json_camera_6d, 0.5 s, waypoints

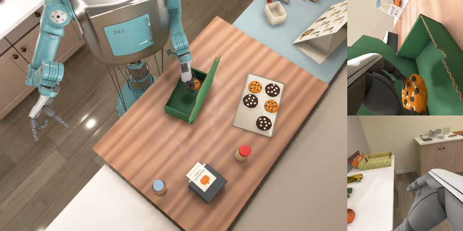R -452 58 1056, 34 86 38, -90 42 -14, 72, tips 15 -12 123, 15 105 124, 6 44 75. L 97 -157 1406, 47 40 79, 9 -91 41, 44, tips 14 -6 124, 16 -84 125, 6 -45 63. Base. Camera 2250, -2 -36 -93
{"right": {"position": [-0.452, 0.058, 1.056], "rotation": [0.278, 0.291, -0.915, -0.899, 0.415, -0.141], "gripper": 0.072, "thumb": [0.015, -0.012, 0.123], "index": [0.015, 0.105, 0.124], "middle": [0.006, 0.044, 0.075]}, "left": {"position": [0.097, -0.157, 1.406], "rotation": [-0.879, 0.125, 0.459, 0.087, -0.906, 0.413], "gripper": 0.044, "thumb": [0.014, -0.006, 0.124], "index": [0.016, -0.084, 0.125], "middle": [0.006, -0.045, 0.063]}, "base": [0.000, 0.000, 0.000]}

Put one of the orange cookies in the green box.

{"right": {"position": [-0.452, 0.058, 1.056], "rotation": [0.279, 0.291, -0.915, -0.899, 0.416, -0.141], "gripper": 0.072, "thumb": [0.015, -0.012, 0.123], "index": [0.015, 0.106, 0.124], "middle": [0.006, 0.043, 0.074]}, "left": {"position": [0.119, -0.141, 1.466], "rotation": [-0.837, 0.352, 0.419, -0.191, -0.906, 0.378], "gripper": 0.028, "thumb": [0.014, -0.016, 0.124], "index": [0.016, -0.074, 0.126], "middle": [0.006, -0.045, 0.063]}, "base": [0.000, 0.000, 0.000]}
